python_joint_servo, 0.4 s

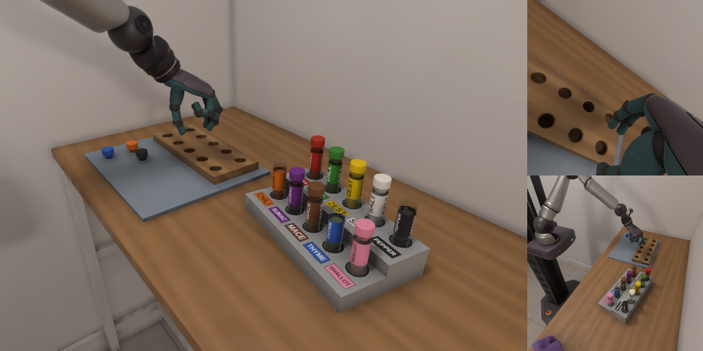R joints -64 43 -45 96 15 21 30, 568 251 129, 0 0 -100, 99 -11 0, 45, tips 15 17 124, 24 77 125, 6 77 125, -10 40 66, -21 39 59. Torso joints 685. Base. Camera 184 -438 435, 57 67 -48, 77 -64 2
arm.servo_j([-1.121, 0.758, -0.786, 1.682, 0.259, 0.359, 0.516])
arm.gripper.move(0.045)
arm.move_thumb(0.015, 0.017, 0.124)
arm.move_index(0.024, 0.077, 0.125)
arm.move_middle(0.006, 0.077, 0.125)
arm.move_ring(-0.010, 0.040, 0.066)
arm.move_little(-0.021, 0.039, 0.059)
torso.move(0.685)
base.move(0.000, 0.000, 0.000)

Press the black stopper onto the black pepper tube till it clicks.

arm.servo_j([-1.364, 0.934, -0.862, 1.592, 0.296, 0.440, 0.755])
arm.move_thumb(0.015, 0.016, 0.124)
arm.move_middle(0.007, 0.077, 0.125)
arm.move_ring(-0.010, 0.040, 0.065)
